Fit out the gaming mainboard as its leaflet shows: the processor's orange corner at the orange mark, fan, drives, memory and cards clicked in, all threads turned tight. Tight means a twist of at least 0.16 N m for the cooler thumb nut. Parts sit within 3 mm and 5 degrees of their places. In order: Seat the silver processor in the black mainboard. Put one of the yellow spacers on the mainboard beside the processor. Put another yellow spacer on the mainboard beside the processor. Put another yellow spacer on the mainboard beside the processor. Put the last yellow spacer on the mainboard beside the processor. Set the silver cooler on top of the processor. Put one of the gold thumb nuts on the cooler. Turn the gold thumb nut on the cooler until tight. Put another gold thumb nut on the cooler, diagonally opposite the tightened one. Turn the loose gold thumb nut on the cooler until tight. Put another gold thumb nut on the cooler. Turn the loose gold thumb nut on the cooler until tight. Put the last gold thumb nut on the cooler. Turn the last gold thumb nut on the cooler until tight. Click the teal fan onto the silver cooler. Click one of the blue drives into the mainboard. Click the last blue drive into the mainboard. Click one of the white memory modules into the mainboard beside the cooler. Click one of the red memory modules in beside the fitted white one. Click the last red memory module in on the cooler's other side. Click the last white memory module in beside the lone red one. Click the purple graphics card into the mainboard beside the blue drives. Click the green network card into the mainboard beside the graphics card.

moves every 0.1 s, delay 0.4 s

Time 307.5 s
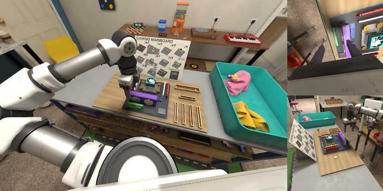C550 R483592332500600500525500597070e413551277

hold
hold
hold
hold
hold
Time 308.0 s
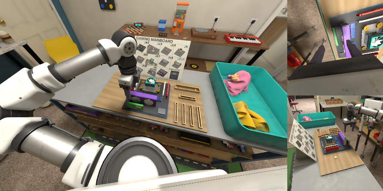C550 R483592332500600500525500597070e413551277

done
